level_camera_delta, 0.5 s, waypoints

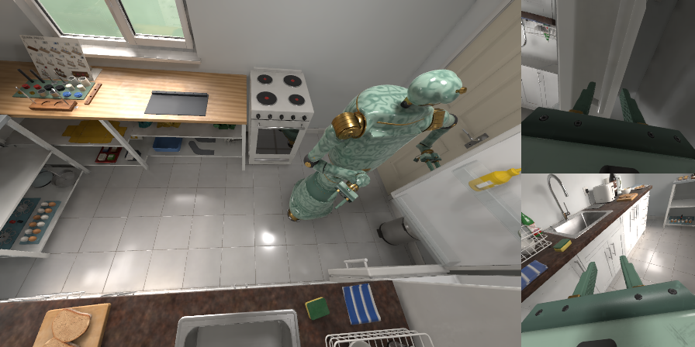R 465 856 318, -74 30 -60, -63 -2 77, 42. L 1304 929 616, -7 -1 -100, 100 0 -7, 45. Base. Camera 1081, 8 87 49, 100 -9 0

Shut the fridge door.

R500500500 L496499441501500500500 B500500500
